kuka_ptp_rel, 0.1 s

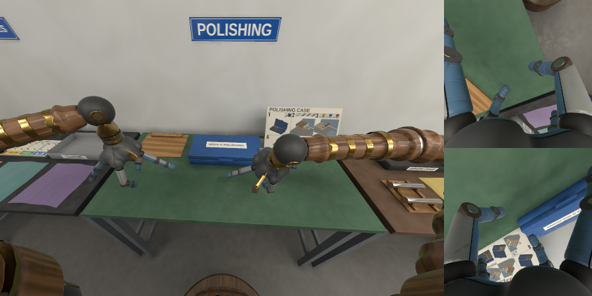R joints 53 95 -89 145 66 -86 84, 542 -152 993, 47 3 -88, 87 17 47, 80, tips 0 -50 179, 146 0 157, 0 50 179, -146 0 158. L joints 80 97 -81 132 101 -92 68, 481 368 1020, -1 1 -100, -97 -25 0, 66, tips 0 42 179, 146 0 157, 0 -43 178, -146 0 157. Torso joints 247. Base. Camera 119 5 1499, 75 3 -66, 4 -100 0

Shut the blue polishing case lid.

R: PTP_REL {A1 2.83, A2 0.76, A3 1.30, A4 0.03, A5 3.60, A6 0.86, A7 -3.76}
R: GRIP(80.4)
L: GRIP(65.9)
